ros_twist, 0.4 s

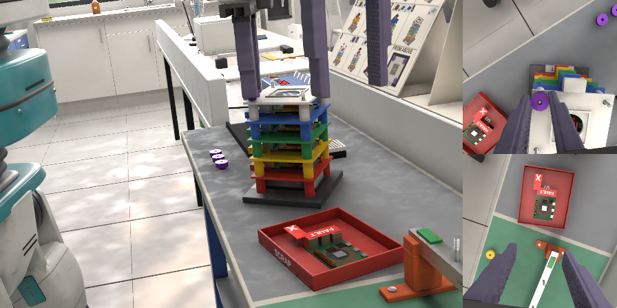R 601 -265 248, 0 0 -100, 91 42 0, 64. L 484 11 195, 0 0 -100, 17 98 0, 25. Base. Camera 510 -901 379, -7 95 -30, 99 4 -11

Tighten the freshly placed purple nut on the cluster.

right_twist: {linear: {x: 0.000, y: 0.000, z: 0.000}, angular: {x: 0.00, y: 0.00, z: 0.00}}
right_gripper: {position: 0.064}
left_twist: {linear: {x: 0.001, y: -0.001, z: 0.000}, angular: {x: 0.00, y: 0.00, z: -2.21}}
left_gripper: {position: 0.021}
cmd_vel: {linear: {x: 0.000, y: 0.000}, angular: {z: 0.000}}
